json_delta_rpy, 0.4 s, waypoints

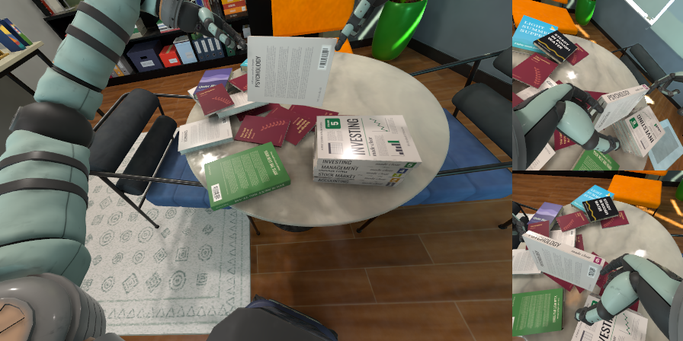R 649 45 996, -52 47 -71, 84 12 -53, 46, tips 13 3 104, 10 86 103, 5 37 63. L 639 239 994, -33 -85 -40, -84 8 53, 32, tips 13 -3 104, 16 -59 105, 5 -37 62. Base. Head 23 34. Camera 275 34 1137, 49 32 -81, 35 -92 -15

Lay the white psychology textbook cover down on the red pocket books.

{"right": {"position": {"x": -2.6, "y": 5.5, "z": 1.4}, "rotation": {"roll": 0.9, "pitch": 0.0, "yaw": 1.2}, "grip": 0.46, "thumb": {"thumb_x": 0.0, "thumb_y": 0.1, "thumb_z": 0.0}, "index": {"index_x": 8.5, "index_y": -19.8, "index_z": 2.8}, "middle": {"middle_x": 0.0, "middle_y": 0.0, "middle_z": 0.1}}, "left": {"position": {"x": -0.8, "y": -4.0, "z": 0.4}, "rotation": {"roll": -0.4, "pitch": -0.1, "yaw": -0.6}, "grip": 0.56, "thumb": {"thumb_x": 0.8, "thumb_y": 0.3, "thumb_z": -0.2}, "index": {"index_x": -0.1, "index_y": -26.3, "index_z": -0.7}, "middle": {"middle_x": 0.0, "middle_y": -0.1, "middle_z": 0.3}}, "base": {"forward": 0.8, "left": 0.6, "turn_left": 0.0}}
